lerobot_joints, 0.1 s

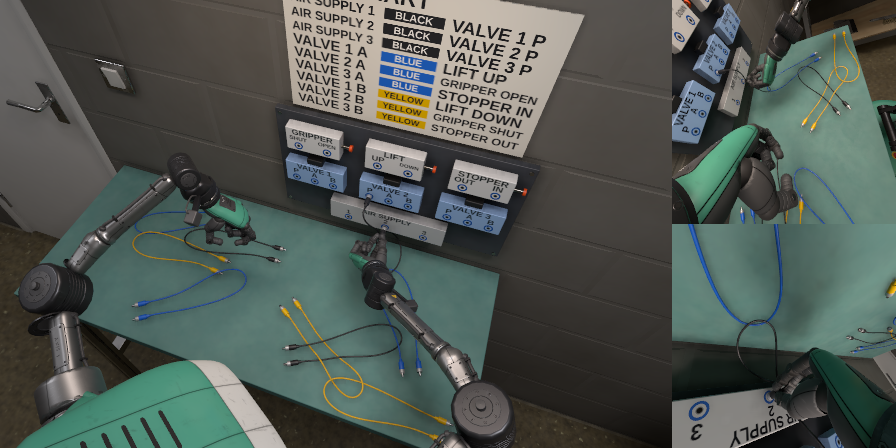R joints 114 37 -114 93 41 -29 -67, 725 -96 124, 100 -1 -1, -1 59 -81, 0, tips 15 42 124, 24 54 126, 6 52 124, -10 40 63, -21 40 57. L joints 112 49 -77 84 107 -95 -19, 529 212 221, -23 21 -95, -47 83 30, 12, tips 17 -28 106, 17 -67 108, 7 -43 74, -10 -41 66, -21 -39 60. Torso joints 178. Base. Camera 52 -222 1104, 56 20 -80, 33 -94 -1
{"right_j1.pos": 114.5, "right_j2.pos": 36.9, "right_j3.pos": -114.5, "right_j4.pos": 92.5, "right_j5.pos": 41.1, "right_j6.pos": -28.7, "right_j7.pos": -67.3, "right_grip.pos": 0, "right_thumb_x.pos": 14.6, "right_thumb_y.pos": 41.7, "right_thumb_z.pos": 124.0, "right_index_x.pos": 24.5, "right_index_y.pos": 53.8, "right_index_z.pos": 126.0, "right_middle_x.pos": 5.8, "right_middle_y.pos": 52.3, "right_middle_z.pos": 124.4, "right_ring_x.pos": -9.6, "right_ring_y.pos": 39.9, "right_ring_z.pos": 62.9, "right_little_x.pos": -20.8, "right_little_y.pos": 39.5, "right_little_z.pos": 56.6, "left_j1.pos": 112.0, "left_j2.pos": 49.2, "left_j3.pos": -76.6, "left_j4.pos": 84.0, "left_j5.pos": 107.1, "left_j6.pos": -95.0, "left_j7.pos": -18.6, "left_grip.pos": 13, "left_thumb_x.pos": 17.1, "left_thumb_y.pos": -27.6, "left_thumb_z.pos": 106.2, "left_index_x.pos": 17.5, "left_index_y.pos": -66.5, "left_index_z.pos": 107.5, "left_middle_x.pos": 6.6, "left_middle_y.pos": -43.2, "left_middle_z.pos": 74.0, "left_ring_x.pos": -9.7, "left_ring_y.pos": -40.6, "left_ring_z.pos": 65.8, "left_little_x.pos": -21.4, "left_little_y.pos": -38.8, "left_little_z.pos": 59.7, "t1.pos": 178.3, "forward.pos": 0.0, "left.pos": 0.0, "turn_left.pos": 0.0}

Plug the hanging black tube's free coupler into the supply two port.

{"right_j1.pos": 114.3, "right_j2.pos": 35.4, "right_j3.pos": -115.0, "right_j4.pos": 89.6, "right_j5.pos": 42.8, "right_j6.pos": -27.3, "right_j7.pos": -68.5, "right_grip.pos": 0, "right_thumb_x.pos": 16.6, "right_thumb_y.pos": 53.7, "right_thumb_z.pos": 120.0, "right_index_x.pos": 22.5, "right_index_y.pos": 45.8, "right_index_z.pos": 123.0, "right_middle_x.pos": 6.3, "right_middle_y.pos": 48.1, "right_middle_z.pos": 123.0, "right_ring_x.pos": -9.7, "right_ring_y.pos": 39.9, "right_ring_z.pos": 60.5, "right_little_x.pos": -21.0, "right_little_y.pos": 39.5, "right_little_z.pos": 55.3, "left_j1.pos": 111.9, "left_j2.pos": 48.9, "left_j3.pos": -76.7, "left_j4.pos": 83.4, "left_j5.pos": 107.1, "left_j6.pos": -95.0, "left_j7.pos": -18.9, "left_grip.pos": 13, "left_thumb_x.pos": 17.5, "left_thumb_y.pos": -27.0, "left_thumb_z.pos": 106.5, "left_index_x.pos": 17.2, "left_index_y.pos": -67.2, "left_index_z.pos": 107.5, "left_middle_x.pos": 6.6, "left_middle_y.pos": -43.2, "left_middle_z.pos": 74.1, "left_ring_x.pos": -9.7, "left_ring_y.pos": -40.8, "left_ring_z.pos": 65.7, "left_little_x.pos": -21.0, "left_little_y.pos": -39.3, "left_little_z.pos": 59.3, "t1.pos": 178.3, "forward.pos": 0.1, "left.pos": 0.0, "turn_left.pos": 0.0}
